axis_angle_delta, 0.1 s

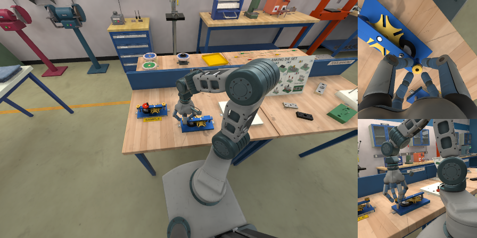R 440 -1 80, 0 0 -100, 21 98 0, 35, tips 0 -27 157, 27 0 158, 0 27 158, -27 0 157. Base. Camera 11 144 684, 58 -15 -80, -25 -97 0

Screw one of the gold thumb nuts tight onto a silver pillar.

position: 0.0 0.0 0.0; rotation: 0.00 0.00 1.00 27.0; gripper: 3.5; thumb: 0.0 -0.1 0.0; index: 0.0 0.0 0.0; middle: 0.0 0.0 0.0; ring: 0.0 0.0 0.0
base: 0.0 0.0 0.0
